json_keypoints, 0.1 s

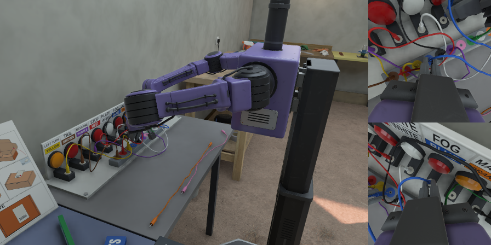R 656 -57 83, 42 34 -84, 63 -77 0, 8. L 561 58 84, 44 -32 -84, -58 -82 0, 9. Base. Camera -29 1000 634, 33 -86 -40, -93 -37 4
{"right": {"points": [605.5, -97.5, 184.1, 647.0, -45.9, 83.0, 664.7, -67.7, 83.1]}, "left": {"points": [507.6, 96.0, 184.8, 552.2, 46.2, 84.0, 569.2, 70.2, 84.0]}, "base": [0.0, 0.0, 0.000]}

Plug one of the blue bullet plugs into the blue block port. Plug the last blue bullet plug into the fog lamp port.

{"right": {"points": [605.7, -97.4, 181.0, 649.6, -48.9, 79.8, 662.4, -64.7, 79.9]}, "left": {"points": [507.8, 96.0, 181.6, 555.0, 49.9, 80.9, 566.8, 66.5, 80.9]}}
